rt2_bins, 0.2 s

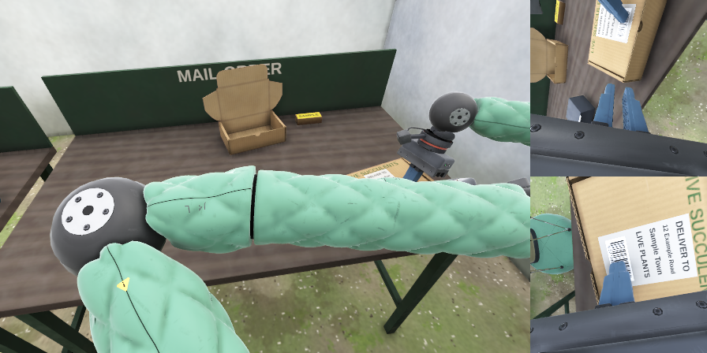R 724 -94 913, -13 33 -94, 98 16 -9, 0. L 587 0 1006, 71 3 -70, -70 -12 -71, 13. Base. Camera 313 349 1416, 73 -14 -67, -21 -98 -3

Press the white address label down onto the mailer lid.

0 128 127 132 128 128 128 162 127 128 128 128 128 128 132 128 128 128
